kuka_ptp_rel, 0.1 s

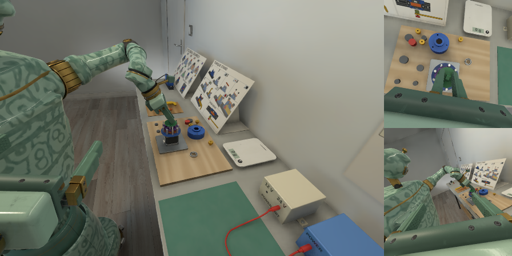R joints 60 60 -24 118 -52 77 -65, 393 -152 1157, -20 98 -8, 97 19 -12, 110. L joints 126 64 -109 135 -143 100 61, 478 282 962, 48 15 -86, 31 -95 1, 18. Torso joints 235. Camera 599 -321 1322, -5 83 -55, 100 9 5

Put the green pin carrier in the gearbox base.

R: PTP_REL {A1 0.10, A2 -0.03, A3 -0.04, A4 0.17, A5 -0.03, A6 -0.18, A7 0.23}
L: PTP_REL {A1 0.06, A2 0.49, A3 -0.01, A4 0.29, A5 0.05, A6 -0.31, A7 -0.57}
L: GRIP(8.7)
